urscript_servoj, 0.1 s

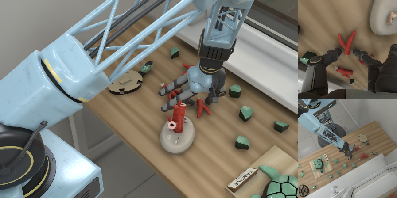R joints 26 57 28 107 -45 18 -105, 719 -8 25, 14 15 -98, -72 70 1, 34, tips 0 -30 176, 30 123 158, 0 28 178, -30 124 157. Torso joints 560. Base. Camera -104 -457 945, 55 45 -71, 64 -77 1
servoj([0.4605, 0.9876, 0.4845, 1.8710, -0.7771, 0.3185, -1.8311])
rq_move(198)
set_thumb([0.000, -0.030, 0.176])
set_index([0.030, 0.123, 0.158])
set_middle([0.000, 0.028, 0.178])
set_ring([-0.030, 0.124, 0.157])
set_torso([0.560])
set_base([0.000, 0.000, 0.0000])

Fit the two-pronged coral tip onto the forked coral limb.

servoj([0.4609, 0.9913, 0.4851, 1.8693, -0.7769, 0.3194, -1.8325])
rq_move(210)
set_thumb([0.000, -0.027, 0.176])
set_index([0.030, 0.125, 0.157])
set_middle([0.000, 0.024, 0.178])
set_base([0.000, 0.000, 0.0001])
